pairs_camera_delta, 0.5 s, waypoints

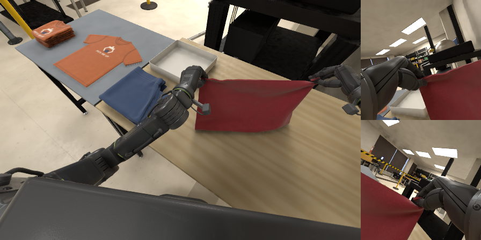R 448 -140 506, -32 -16 93, 0 -99 -17, 0, tips 12 36 104, 19 42 106, 3 40 106, -11 38 102, -23 40 92. L 81 -139 507, 53 -14 84, 0 99 17, 0, tips 13 -35 104, 18 -43 106, 4 -40 106, -11 -38 103, -23 -40 92. Base. Head 8 58. Camera 601, 0 -53 -85

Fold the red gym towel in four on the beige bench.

R: position x=-2 y=-24 z=+52 rotation rx=-0.1 ry=+3.4 rz=+0.1 thumb thumb_x=+6 thumb_y=+34 thumb_z=-22 index index_x=-4 index_y=-21 index_z=-11 middle middle_x=+3 middle_y=-12 middle_z=-8 ring ring_x=+0 ring_y=+0 ring_z=+0 little little_x=+0 little_y=+0 little_z=+0 | L: position x=-1 y=-18 z=+50 rotation rx=-0.1 ry=-1.4 rz=-1.0 grip=+1 thumb thumb_x=+5 thumb_y=-34 thumb_z=-22 index index_x=-3 index_y=+21 index_z=-11 middle middle_x=+1 middle_y=+11 middle_z=-7 ring ring_x=+0 ring_y=+0 ring_z=+0 little little_x=+0 little_y=+0 little_z=+0 | base forward=+0 left=+0 turn_left=+0.0 | head pan=+0.2 tilt=+0.0
